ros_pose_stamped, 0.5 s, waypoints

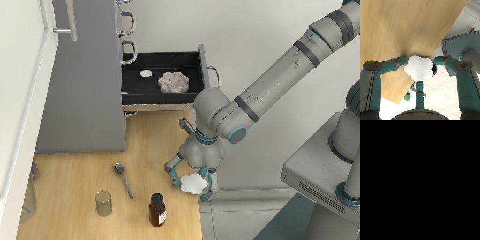R 287 457 11, 9 8 -99, -72 -69 -12, 82, tips 0 -51 179, 44 25 179, -44 25 179. Camera -288 1202 1092, 48 -57 -67, -75 -66 2
pose: {position: {x: 0.2874, y: 0.4570, z: 0.0106}, orientation: {x: -0.918, y: 0.392, z: -0.024, w: 0.056}}
gripper: {position: 0.0819}
thumb: {thumb_x: 0.0000, thumb_y: -0.0511, thumb_z: 0.1786}
index: {index_x: 0.0438, index_y: 0.0253, index_z: 0.1789}
middle: {middle_x: -0.0440, middle_y: 0.0249, middle_z: 0.1790}

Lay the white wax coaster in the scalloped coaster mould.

pose: {position: {x: 0.2872, y: 0.4569, z: 0.0094}, orientation: {x: -0.918, y: 0.392, z: -0.024, w: 0.055}}
gripper: {position: 0.0710}
thumb: {thumb_x: 0.0000, thumb_y: -0.0457, thumb_z: 0.1787}
index: {index_x: 0.0389, index_y: 0.0223, index_z: 0.1789}
middle: {middle_x: -0.0391, middle_y: 0.0229, middle_z: 0.1790}
